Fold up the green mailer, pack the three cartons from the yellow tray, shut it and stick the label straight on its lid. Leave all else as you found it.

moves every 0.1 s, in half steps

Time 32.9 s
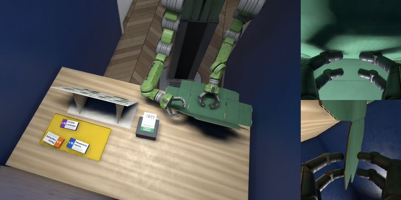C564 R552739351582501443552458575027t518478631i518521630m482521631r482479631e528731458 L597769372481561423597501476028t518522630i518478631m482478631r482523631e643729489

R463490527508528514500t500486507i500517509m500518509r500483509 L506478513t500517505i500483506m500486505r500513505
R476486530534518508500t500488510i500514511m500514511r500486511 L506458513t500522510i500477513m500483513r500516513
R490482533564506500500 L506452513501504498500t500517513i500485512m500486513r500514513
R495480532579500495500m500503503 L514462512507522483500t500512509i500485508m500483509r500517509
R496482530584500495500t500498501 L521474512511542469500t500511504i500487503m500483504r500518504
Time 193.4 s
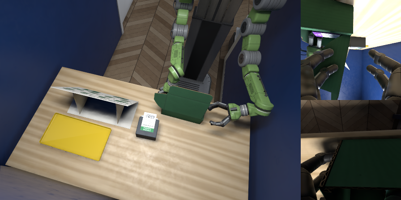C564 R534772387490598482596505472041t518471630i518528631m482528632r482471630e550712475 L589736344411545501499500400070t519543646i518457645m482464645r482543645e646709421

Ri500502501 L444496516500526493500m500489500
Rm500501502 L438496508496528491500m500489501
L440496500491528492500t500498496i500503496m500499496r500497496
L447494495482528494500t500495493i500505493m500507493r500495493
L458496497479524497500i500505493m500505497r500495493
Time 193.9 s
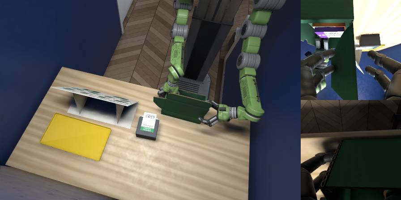C564 R534772387490598482596505472042t518471630i518529631m482529632r482471630e550712475 L576735346416551518476494403063t519540642i518461642m482457641r482539641e640703411

L472500500485514498500t500496494i500504493m500500503r500496493
L485506505t500497496i500504494r500496494
Ri500502501 L492508507t500498497i500504494m500500503r500495494
Rm500500501 L492508507t500498498i500504496r500495496
L493510505t500498497i500504498r500496498
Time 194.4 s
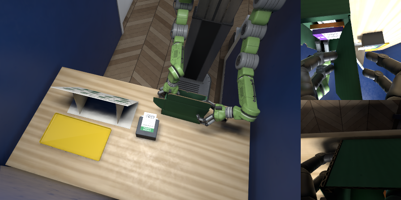C564 R534772387490598482596505472042t518471630i518529631m482529631r482471630e550712474 L572736348417552520470488405050t519534635i518468631m482456644r482531631e638703411

L493510505t500498497i500504499r500496499
L493510505t500498497i500500499r500494500
L492510507t500498498i500498500
L492510507t500498499r500495500
L492508507t500498500r500494500
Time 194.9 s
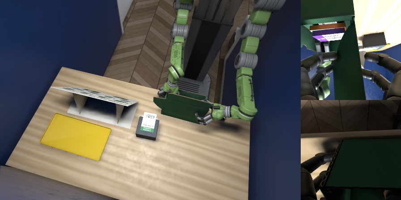C564 R534772387490598482596505472042t518471630i518529630m482529631r482471630e550712474 L570739350417553519470488405047t519531631i518468631m482457644r482524631e637704413

L493506505t500498500r500499500
L495506501t500498500
hold
L497502498
Ri500502502
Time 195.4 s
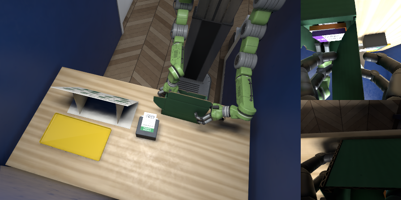C564 R534772387490598482596505472042t518471630i518529630m482529631r482471630e550712474 L570739350417552519470488405046t519529631i518467631m482457644r482524631e637705413

Rm500499502 L498500496
L498502496t500504502i500502500m500502500r500498499
L496502495t500500501i500507498m500510499r500493497
hold
L498500496t500498499
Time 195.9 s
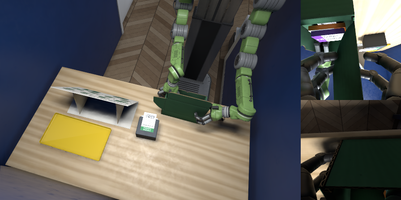C564 R534772387490598482596505472042t518471630i518529631m482529631r482471630e550712474 L569740350417552519470488405044t519530632i518469630m482465643r482521630e637704412

L499500495t500498499i500506498m500504499r500495498
Lt500498499i500507498m500504499r500495498
Li500508498m500505499r500494498
Lt500498500i500509498m500506499r500494498
Lt500498500i500509497m500507499r500493498
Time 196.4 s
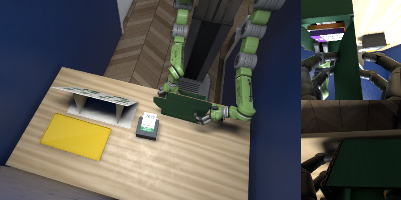C564 R534772387490598482596505472042t518471630i518529631m482529631r482471630e550712474 L569740349417552519471488405040t519527631i518471631m482468643r482519629e636704412

Lt500498499i500510496m500508498r500492497
Lt500498499i500510496m500508498
L502500497498502499500t500498499i500511495m500509497r500491496
Li500511495m500510497r500491496
Lt500498499i500512494m500511497r500490496
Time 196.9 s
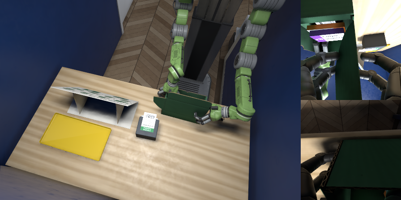C564 R534772387490598482596505472042t518471630i518530630m482528631r482471630e550712474 L568740349417553519471489405036t519524630i518472630m482471643r482518628e636704412

Li500513494m500511496r500490496
R500526507 Lt500498499i500513494m500512496r500489496
Lt500498500i500513494m500513496r500489496
Rm500501499 Lt500498500i500514493m500514496r500489496
Ri500502506 Li500515493m500515495r500488496
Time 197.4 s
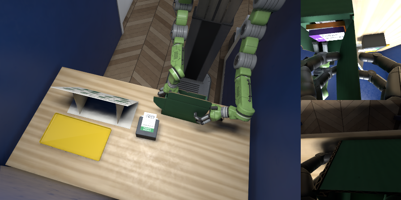C564 R534773387489598485596506471042t518471630i518529627m482528632r482471630e550712473 L568740349417553519472489405031t519521629i518474630m482474643r482517627e636704413

Ri500502507m500502498 Lt500498499i500515492m500515494r500487495
Ri500502508 Li500515492m500515494
Lt500498499i500515491m500515493r500487494
Ri500503508 Li500513493m500512495r500489496
Ri500504508 Lt500485495i500523490m500514481r500479494
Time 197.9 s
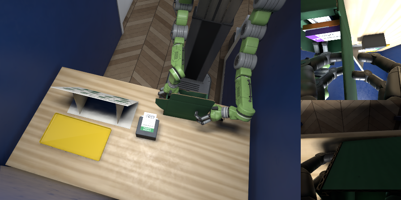C564 R534773387489598485596507471041t518471630i518528628m482529630r482471630e550712473 L569740349417552519471489405020t519518627i518481628m482485639r482509624e636705413

Ri500504509 Lt500485495i500524489m500514478r500479493
Ri500505509 L504494498r500479492
Lt500496499i500523485m500514485r500478488
Li500523484r500477487
Ri500506508 L500500500500500500500i500524483m500516486r500477486
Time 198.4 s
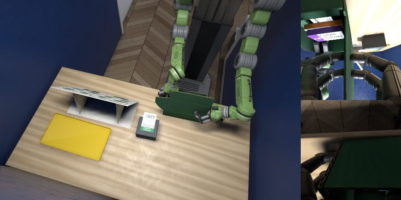C564 R534773387489598485596507471041t518471630i518528629m482529630r482471630e550712473 L569740349417552519472489405005t519505624i518484631m482484631r482507628e636704413

Ri500507509 Lt500498499i500525483m500517486
Lt500497498i500525482m500518485r500477485
Lt500496498i500525482
Ri500508509 L497500501500500500500i500526482m500519485r500476484
Lt500495498i500526481m500520484r500476483
Ri500509509 Lt500495497i500527480m500521483r500475482
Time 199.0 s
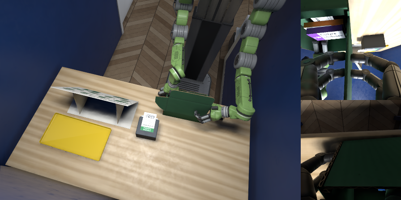C564 R534773387489598485596507471040t518471630i518528630m482529630r482471630e550711472 L568740349416552518474491404004t519506624i518485630m482483630r482507627e637705413

Lt500494497
hold
Ri500510508 L497500501500500500500
Ri500511508
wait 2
Ri500511508 L498500499498504499500t500496498i500519488m500515490r500482489
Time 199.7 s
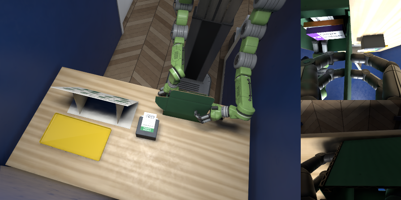C564 R534773387489598485596507472041t518471630i518528630m482529630r482471630e550711472 L568740350416552517475491404004t519506624i518485630m482483630r482506627e637705414

L502496497494508499500t500499500i500505498m500504498r500495498
Ri500512508 L506496494491510499500t500501500i500500501m500499500r500500501
Lt500502500i500499500m500499500r500501500
Lt500503500m500498500r500501499
L500498500t500503500i500500498m500497500r500501498
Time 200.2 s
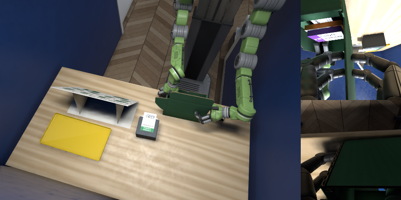C564 R534773387489598485596507472042t518471630i518529630m482529630r482471630e550711473 L569740349417553519470488405010t519507624i518482632m482482631r482509629e637704412

Lt500509503i500495498m500493500r500509499
Lt500515506i500489498m500488500r500518500
Lt500518505i500484498m500486503r500524500
Lt500514504i500486499m500490503r500516501
Li500494500m500494502r500506501
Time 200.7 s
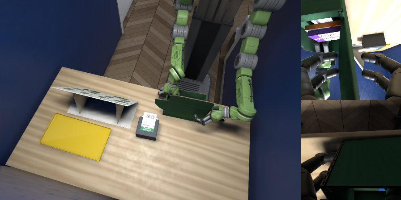C564 R534773387489598485596507472042t518471630i518529630m482529630r482471630e550711472 L569739349417553519470488405045t519528630i518466630m482467633r482532629e637704412

Li500502500m500497501r500499501
Lt500501500i500504501r500498501
Li500504501
Lt500500499
Ri500512508 Lm500501500
hold
L498500499m500502500
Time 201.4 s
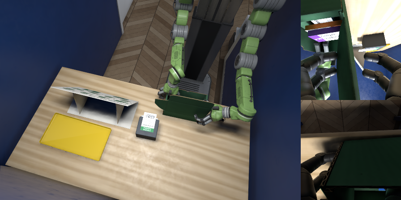C564 R534773387489598485596507472042t518471630i518529630m482529630r482471630e550711472 L569739349417553519470488405046t519531630i518468631m482464634r482531630e637704412

Lm500502500
Lm500502500
hold
L498500499m500502499
Ri500513508
Li500501499m500502499
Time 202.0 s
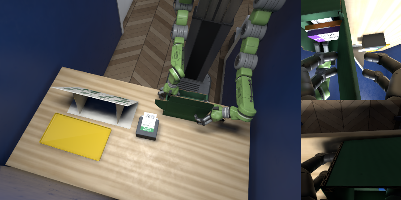C564 R534773387489598485596507472042t518471630i518529630m482529630r482471630e550711473 L569739349417553519470488405046t519531630i518469631m482465633r482531630e637704412

L498502499
Lm500502500
L508500498502496501500t500503503i500497503m500499505r500503503
L534498497509482501500t500506507i500492509m500493511r500507508
L560496496513470501500t500506507m500492511
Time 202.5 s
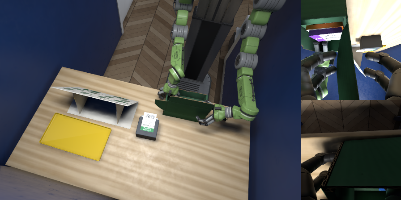C564 R534773387489598485596507472042t518471630i518529630m482529630r482471630e550711473 L574739348416552514478492403056t519535636i518463636m482460641r482536636e638705413

L576496496515464502500t500504505m500494508
L579496495513460501500i500500501
L578498497510452494500m500501500
L572502503509446484500t500496496i500504495m500504495r500496495
L556506519513446466500t500494491i500505493m500510487r500495493
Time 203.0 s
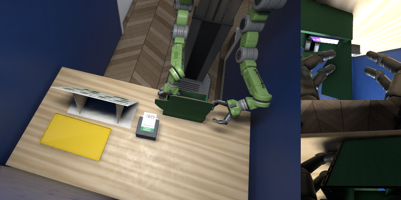C564 R534773387489598485596507472042t518471630i518529630m482529630r482471630e550711472 L594739347420557484520501402054t519535636i518464636m482460643r482535636e646712431

L540508535520450449500t500496494i500505494m500511486r500495494
L528508544528454440500t500500498i500505496m500509490r500495497
L524510546531458435500i500504498m500503496
L521512547532458433500m500502499
L520510542528462440500t500498498
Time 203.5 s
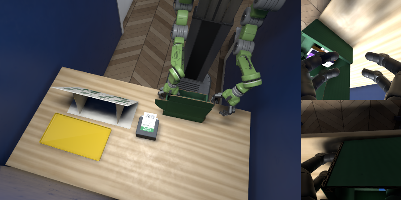C564 R534773387489598485596507472042t518471630i518529630m482529630r482471630e550711472 L603742357463591479555503417047t519534632i518470631m482470631r482530631e642709441

L512504523517478463500t500497498
Lt500496499
Lt500499501i500505499m500505498r500495498
Lt500499500i500501500m500500499r500499499
Lt500499500i500499500m500499500
hold
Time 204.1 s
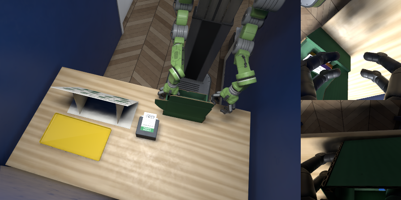C564 R534773387489598485596507472042t518471630i518529630m482529630r482471630e550711472 L605743360480596483563500423041t519530631i518472630m482472630r482528630e640707440

L496504500
hold
L496504500
hold
hold
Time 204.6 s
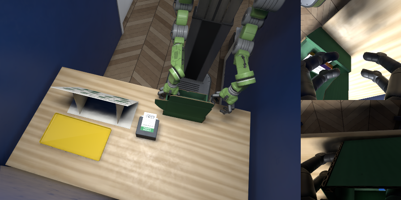C564 R534773387489598485596507472042t518471630i518529630m482529630r482471630e550711472 L604743360480596483563500423042t519529631i518471630m482471630r482528630e640707440

R497496512i500512508 L477508519502470501500t500498499i500501500m500501500r500499500
R495464516 L457518538503438499500t500495499i500505500m500505500r500496500
R495422513 L448524551503426499500t500495500
R495388509499498502500i500497498 L450524550501428498500t500498499i500503499m500503499r500497499
R487390502498484499500i500490494 L463536541501442498500t500493497i500511495m500512495r500488495
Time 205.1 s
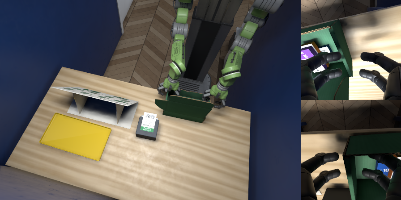C564 R533759389488598485596508472052t518471630i518539637m482529630r482471630e550708474 L595748368490597478592500460033t519524630i518475630m482475630r482525630e639708447

R473412491497468498500i500490494 L472552528500458500500t500501500i500501500m500501500r500500501
R451444476494446494500i500494496 L485570514502478501500t500497499i500508498m500508498r500493498
R436466467493428492500 L495578504502492501500t500503502i500496503m500495503r500505503
R429478463492418491500 L502576501i500496502
R434482466492422491500t500497500i500502499m500502500r500497500 L502562501t500499501i500500502m500501502r500500502
